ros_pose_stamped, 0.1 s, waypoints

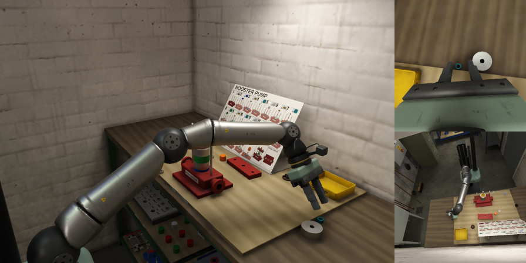R 745 -199 70, 11 -56 -82, -98 -21 0, 37. Base. Camera 27 -688 597, 48 80 -35, 85 -52 -1
pose: {position: {x: 0.7448, y: -0.1986, z: 0.0701}, orientation: {x: 0.741, y: -0.600, z: 0.233, w: 0.192}}
gripper: {position: 0.0371}
base: {forward: 0.0000, left: 0.0000, turn_left: 0.000}

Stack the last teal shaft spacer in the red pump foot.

pose: {position: {x: 0.7546, y: -0.2071, z: 0.0674}, orientation: {x: 0.733, y: -0.610, z: 0.232, w: 0.191}}
base: {forward: -0.0004, left: -0.0001, turn_left: 0.000}
